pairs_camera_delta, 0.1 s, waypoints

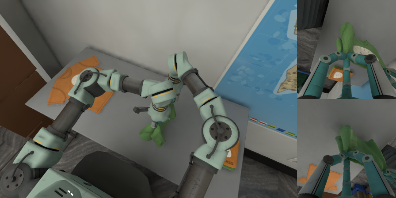R 105 -4 766, -4 54 84, -46 74 -49, 2, tips 0 -4 146, 8 7 146, -11 7 145. L 40 102 697, -2 53 85, -54 -72 44, 2, tips 0 11 144, 7 -3 143, -7 -4 143. Base. Camera 888, 3 -53 -85

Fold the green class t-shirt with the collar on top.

R: position x=-1 y=-1 z=+0 rotation rx=+0.4 ry=-0.4 rz=-0.9 grip=+20 thumb thumb_x=+0 thumb_y=+23 thumb_z=-16 index index_x=-28 index_y=-19 index_z=-23 middle middle_x=+24 middle_y=-15 middle_z=-18 | L: position x=+2 y=+1 z=+0 rotation rx=-0.3 ry=-0.8 rz=-1.1 grip=+7 thumb thumb_x=+0 thumb_y=-18 thumb_z=-11 index index_x=-21 index_y=+11 index_z=-16 middle middle_x=+22 middle_y=+12 middle_z=-16 | base forward=+0 left=+0 turn_left=+0.0
